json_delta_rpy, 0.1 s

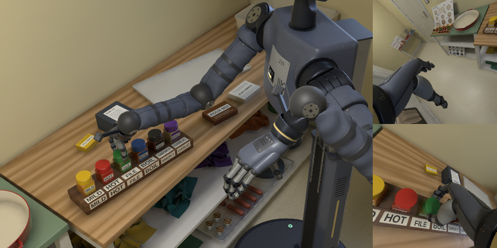R 621 -176 114, 0 0 -100, 24 -97 0, 44, tips 14 16 124, 24 75 125, 6 75 125, -10 43 56, -22 42 51. L 372 441 463, 0 0 -100, -100 0 0, 96, tips 15 12 123, 21 -106 124, 4 -106 125, -13 -107 122, -28 -104 102. Base. Camera 678 1171 1238, -17 -77 -61, -96 27 -6

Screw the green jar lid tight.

{"right": {"position": {"x": -0.1, "y": -0.1, "z": 1.1}, "grip": 0.48, "thumb": {"thumb_x": 0.1, "thumb_y": -1.4, "thumb_z": 0.1}, "index": {"index_x": 0.0, "index_y": 1.1, "index_z": 0.0}, "middle": {"middle_x": 0.4, "middle_y": 1.1, "middle_z": 0.0}}}
